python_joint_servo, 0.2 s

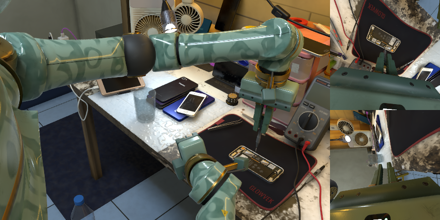R joints 49 -12 -62 71 -131 40 32, 453 298 58, 12 93 -34, 18 -36 -92, 13. L joints 83 32 -60 69 111 -126 -66, 628 260 98, 0 0 -100, -62 78 0, 8. Torso joints 222. Camera 215 -235 568, 28 77 -57, 94 -34 0
right.servo_j([0.858, -0.216, -1.087, 1.245, -2.287, 0.693, 0.560])
right.gripper.move(0.013)
left.servo_j([1.455, 0.551, -1.054, 1.210, 1.944, -2.193, -1.151])
left.gripper.move(0.008)
torso.move(0.222)

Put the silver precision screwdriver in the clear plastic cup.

left.servo_j([1.471, 0.630, -1.060, 1.320, 2.008, -2.229, -1.093])
left.gripper.move(0.000)
